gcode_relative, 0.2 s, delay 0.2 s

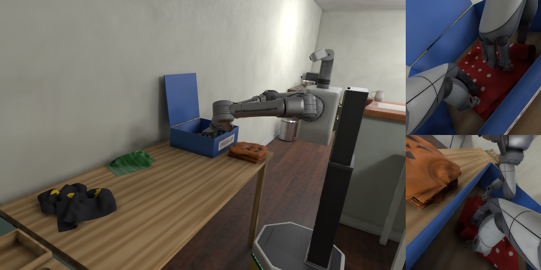R 646 -67 817, 0 -8 -100, 0 100 -8, 45, tips 13 20 134, 25 81 136, 6 81 135, -11 82 132. L 663 77 812, -9 3 -100, -95 31 9, 7, tips 17 -39 135, 25 -62 135, 7 -62 135, -12 -62 132. Base. Camera -93 1580 1426, 45 -84 -31, -87 -49 7

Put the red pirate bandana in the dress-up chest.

T1 G91 G1 X0.4 Y-3.0 Z0.8 A-1.5 B0.0 C0.0 S44.6
T2 G91 G1 X0.0 Y0.0 Z0.0 A0.0 B0.0 C0.0 S7.4
